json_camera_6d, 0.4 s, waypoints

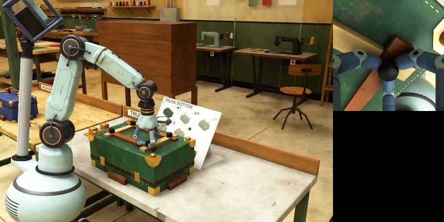R -78 153 1451, 1 95 31, -64 24 -73, 21, tips 0 -19 131, 16 9 131, -16 9 132. Base. Camera 774, -1 -95 -31
{"arm": {"position": [-0.078, 0.153, 1.451], "rotation": [0.772, 0.188, -0.607, -0.635, 0.245, -0.733], "gripper": 0.021, "thumb": [0.000, -0.019, 0.131], "index": [0.016, 0.009, 0.131], "middle": [-0.016, 0.009, 0.132]}, "base": [0.000, 0.000, 0.000]}

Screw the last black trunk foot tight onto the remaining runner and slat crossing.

{"arm": {"position": [-0.078, 0.153, 1.451], "rotation": [0.020, 0.309, -0.951, -1.000, 0.011, -0.018], "gripper": 0.006, "thumb": [0.000, -0.006, 0.122], "index": [-0.004, -0.003, 0.115], "middle": [0.004, -0.002, 0.115]}, "base": [0.000, 0.000, 0.000]}
